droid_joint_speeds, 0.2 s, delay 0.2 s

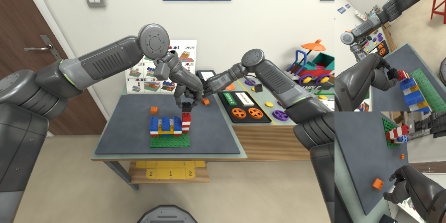R joints 93 38 -64 60 110 -83 -108, 658 -220 75, 48 16 -86, -46 89 -9, 23, tips 15 20 124, 15 74 125, 6 43 74, -10 41 66, -22 39 60. L joints 110 18 -76 89 106 -70 -14, 480 -72 165, 0 1 -100, -5 100 1, 14, tips 15 -26 124, 16 -68 125, 7 -44 64, -10 -41 57, -22 -42 52. Torso joints 157. Base. Head 0 34. Camera 185 -2 435, 70 0 -72, 0 -100 0

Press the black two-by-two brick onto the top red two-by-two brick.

[0.00, 0.00, 0.00, 0.00, 0.00, 0.00, 0.00, 0.75, 0.000, 0.000, 0.000, 0.000, 0.000, 0.000, 0.000, 0.000, 0.000, 0.000, 0.000, 0.000, 0.000, 0.000, 0.000, -0.01, 0.00, 0.00, 0.01, -0.01, 0.01, 0.00, 1.00, 0.000, 0.000, 0.000, 0.000, 0.000, 0.000, 0.000, 0.000, 0.000, 0.000, 0.000, 0.000, 0.000, 0.000, 0.000, 0.000, 0.000, 0.000, 0.00, 0.00, 0.00]
